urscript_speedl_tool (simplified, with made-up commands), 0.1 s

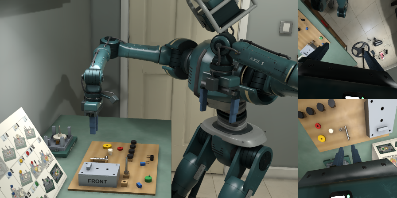R -195 527 1278, -1 100 1, -9 1 -100, 24. L 219 357 1026, 0 100 0, 60 0 -80, 110. Base. Camera 671, 1 30 95, 100 -3 0

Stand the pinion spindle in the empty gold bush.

right: speedl(in_tool([0.196, 0.139, -0.001, 0.03, -0.02, 0.04]), a=5)
right: rq_move(200)
left: speedl(in_tool([0.000, 0.000, 0.000, 0.00, 0.00, 0.00]), a=5)
left: rq_move(0)
set_base([0.000, 0.000, 0.00])
